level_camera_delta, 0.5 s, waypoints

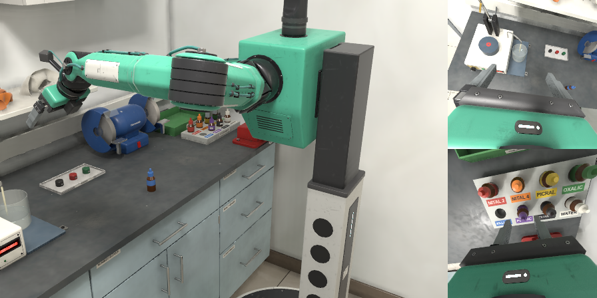R -55 718 2105, 0 100 0, 53 0 85, 50. L -444 405 1158, -59 71 39, 54 -1 84, 110. Base. Camera 832, 0 39 92, 100 -1 0

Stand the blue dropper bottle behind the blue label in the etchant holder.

R466462434500500500508 L500500500 B500500500
